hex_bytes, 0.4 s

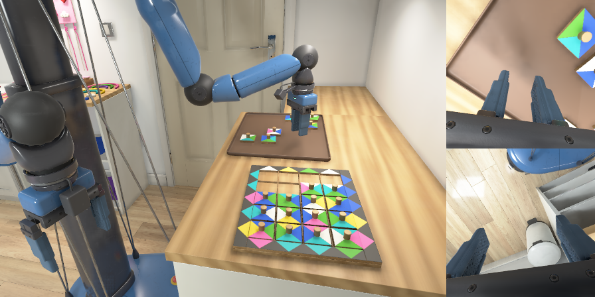R -266 346 373, 0 100 0, 49 0 87, 94. L 229 367 865, -1 100 0, -32 0 95, 33. Base. Camera 430, -2 44 90, 100 5 0

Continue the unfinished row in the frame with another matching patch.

80080080080080080000059ED057FD8027F3800A58800800800
